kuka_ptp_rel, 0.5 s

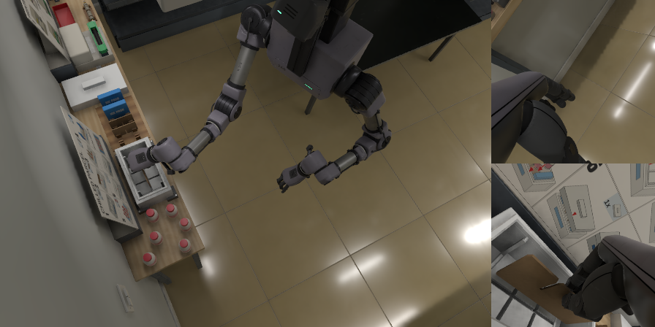R joints 37 -10 65 -46 -75 27, 650 -285 991, -9 -34 -94, 88 -46 8, 0, tips 15 38 124, 21 51 126, 5 53 124, -12 43 56, -28 40 50. L joints -24 24 128 -150 85 150, 241 204 872, -22 25 -94, -67 66 33, 96, tips 15 12 123, 26 -105 124, 5 -106 125, -16 -106 122, -40 -102 103. Torso joints 527. Base. Camera 855 296 2369, -33 -18 -93, -63 77 7

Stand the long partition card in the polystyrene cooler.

R: PTP_REL {A1 -1.44, A2 0.51, A3 -4.07, A4 -0.71, A5 4.22, A6 4.00}
R: GRIP(0.1)
